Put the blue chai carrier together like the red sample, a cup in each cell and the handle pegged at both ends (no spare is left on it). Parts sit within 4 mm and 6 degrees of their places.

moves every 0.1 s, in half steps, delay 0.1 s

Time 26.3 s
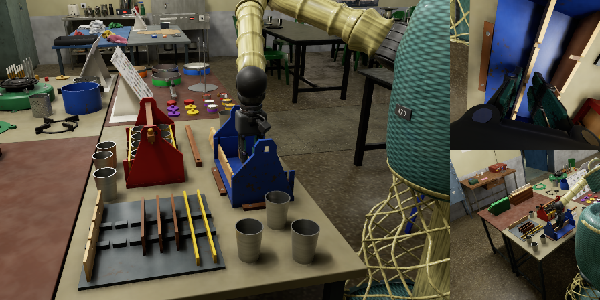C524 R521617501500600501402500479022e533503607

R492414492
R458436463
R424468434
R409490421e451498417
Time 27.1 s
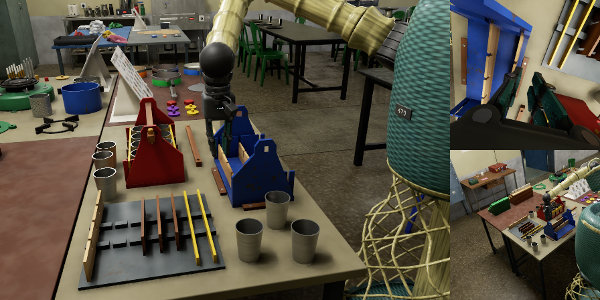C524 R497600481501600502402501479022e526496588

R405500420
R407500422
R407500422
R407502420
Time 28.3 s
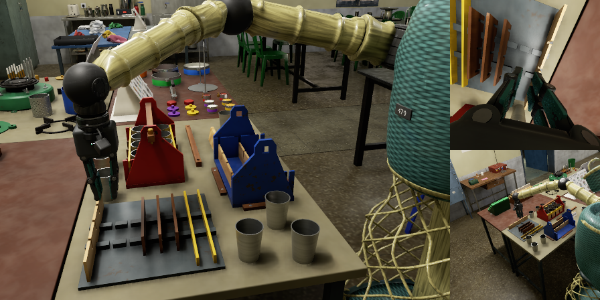C524 R436603430502600501402502479022e508520522

R483536488
R495520497
R498506500
hold
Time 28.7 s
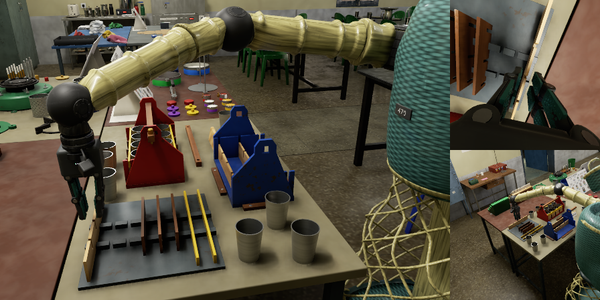C524 R430610426501600501402501479022e508527513

hold
R500520500
R500540500
R500546498
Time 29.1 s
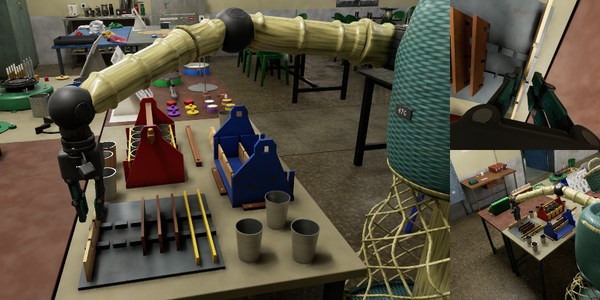C524 R430613426500600501402500479022e508528513

R500536500
R502518500
hold
R500500500
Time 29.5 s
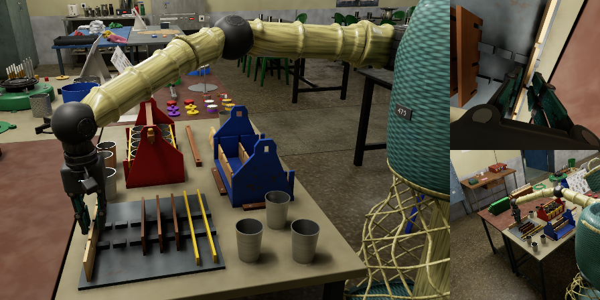C524 R430620425500600501402500479022e508533512

hold
R500500500500500500478
hold
hold
hold
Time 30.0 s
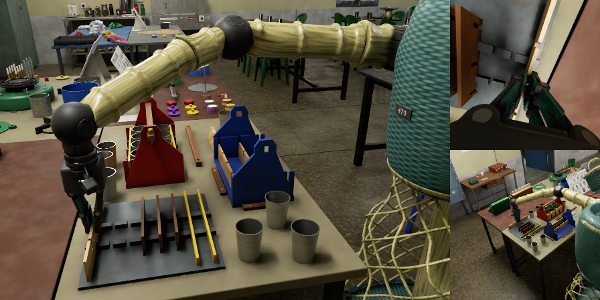C524 R430620426500600501402500479005e508533512

R500496500
R500478500
R502454501
R505424503
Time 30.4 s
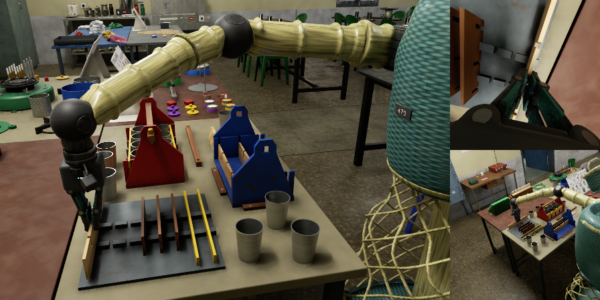C524 R430617426500600501402500479005e508532512

R510400506
R522388515
R537386526
R552394537e514412569
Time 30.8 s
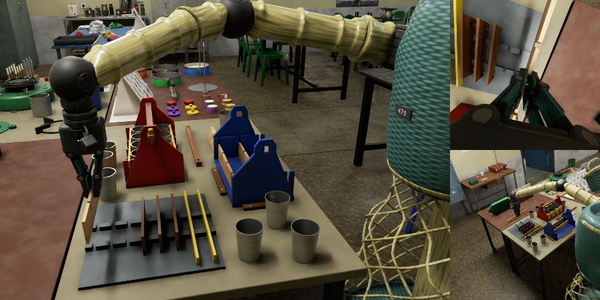C524 R433595428499600501402499479005e509519518

R565406546
R577420555
R585432562
R590444567
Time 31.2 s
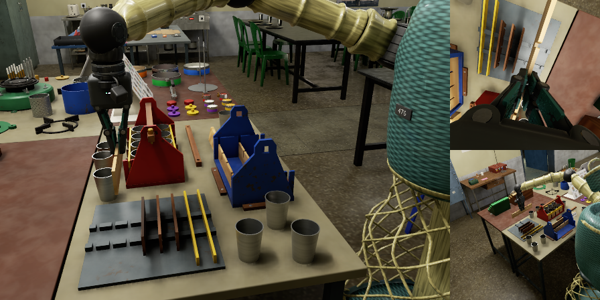C524 R448576439498600501402499479005e513501536

R595454570
R597466571
R597472571
R600478573
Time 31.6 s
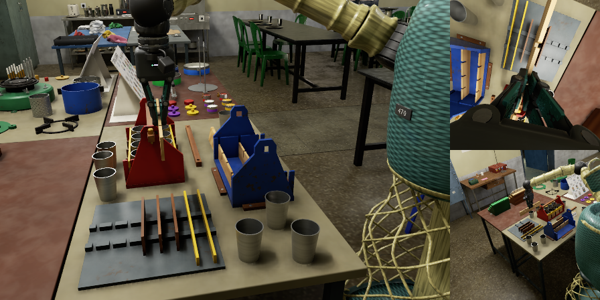C524 R469566454498600501402499479005e520489559

R602484572
R602490572
R600494575
R600500575
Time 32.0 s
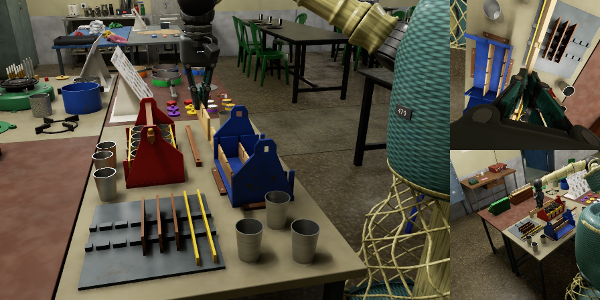C524 R491563470499600501402499479005e529483580

R600506575
R602514574
R600522573
R597536569
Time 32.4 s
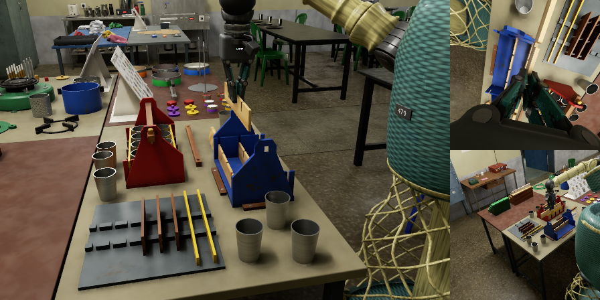C524 R514565487499600501402499479005e539482599

R590550565
R580570559
R568588550
R547596534
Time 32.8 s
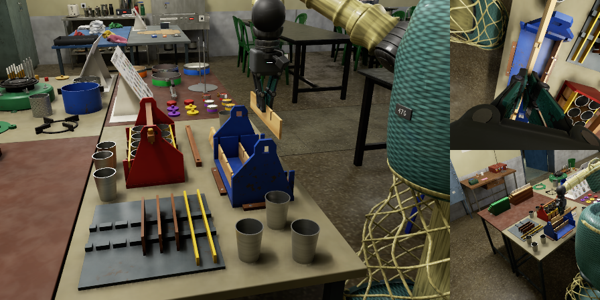C524 R532578500499600501402499479005e547487614

R529594520e481544509
R514572509
R507548502
R502522500
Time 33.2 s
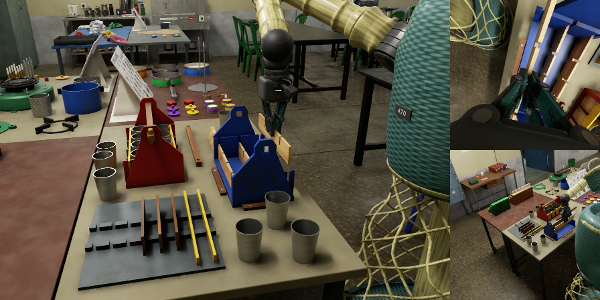C524 R538596505500600501402500479005e545496617

R502506500
hold
hold
R502508500
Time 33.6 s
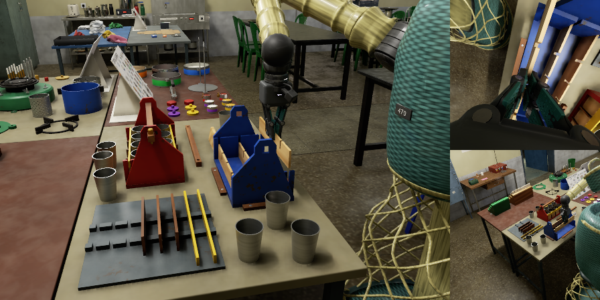C524 R538598505500600501402500479005e544497616

R502516500
R502514500
R500508500
R498504499
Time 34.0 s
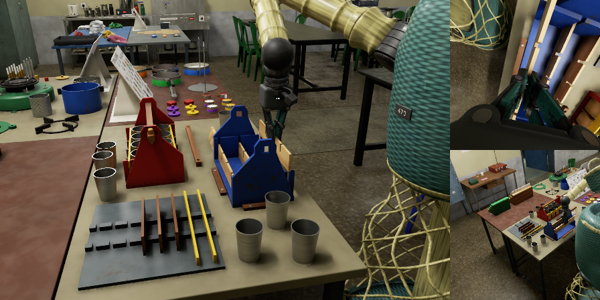C524 R538600505500600501402500479005e543498616

R496504499
R493506498
R494508499
R500510498498500500500
